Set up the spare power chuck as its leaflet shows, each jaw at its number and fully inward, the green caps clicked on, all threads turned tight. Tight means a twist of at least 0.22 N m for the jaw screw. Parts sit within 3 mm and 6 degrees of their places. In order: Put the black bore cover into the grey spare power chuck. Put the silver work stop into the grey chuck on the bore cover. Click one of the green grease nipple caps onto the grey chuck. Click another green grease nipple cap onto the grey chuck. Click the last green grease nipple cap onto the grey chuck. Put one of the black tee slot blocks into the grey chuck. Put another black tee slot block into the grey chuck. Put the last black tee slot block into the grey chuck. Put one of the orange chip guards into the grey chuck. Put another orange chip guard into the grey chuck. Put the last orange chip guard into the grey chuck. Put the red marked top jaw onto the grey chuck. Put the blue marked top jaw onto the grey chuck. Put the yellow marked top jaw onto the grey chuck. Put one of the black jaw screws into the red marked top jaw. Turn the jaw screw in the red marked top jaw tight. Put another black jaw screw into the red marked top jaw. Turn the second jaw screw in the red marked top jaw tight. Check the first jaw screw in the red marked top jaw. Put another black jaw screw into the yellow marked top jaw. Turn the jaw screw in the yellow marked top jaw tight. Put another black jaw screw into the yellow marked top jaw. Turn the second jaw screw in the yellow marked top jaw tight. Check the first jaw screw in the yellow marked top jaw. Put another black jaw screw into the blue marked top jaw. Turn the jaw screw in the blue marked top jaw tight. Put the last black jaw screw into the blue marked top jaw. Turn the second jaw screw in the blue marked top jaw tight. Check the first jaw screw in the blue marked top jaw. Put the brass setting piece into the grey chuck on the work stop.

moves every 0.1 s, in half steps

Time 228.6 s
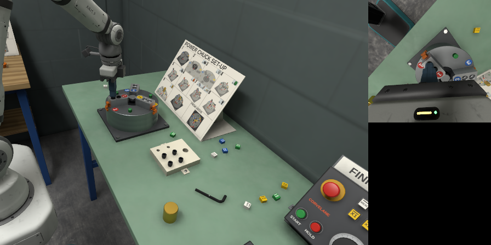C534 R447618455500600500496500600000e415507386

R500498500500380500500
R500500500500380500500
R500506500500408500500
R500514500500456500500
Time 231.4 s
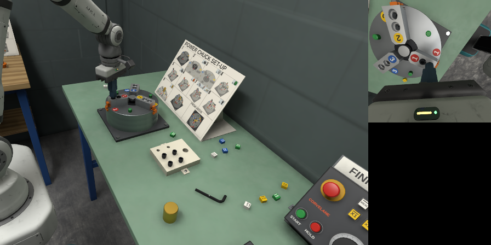C534 R447619455500600501448501415000e415507386

R500516497499614502500
R500516497499614502500
R498516499499614502500
R498516499499614502500
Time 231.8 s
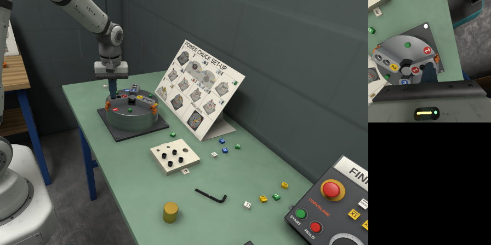C534 R447619455500600500402500482000e415507386

R500516500500588500500
R500516500500544500500
hold
hold
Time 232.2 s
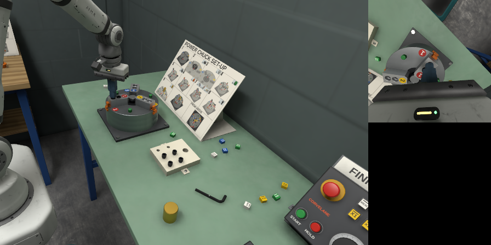C534 R447619455500600500402500521000e415507386

R500506500
R500498500499494502500
R500496500500456500500
R500496500500414500500
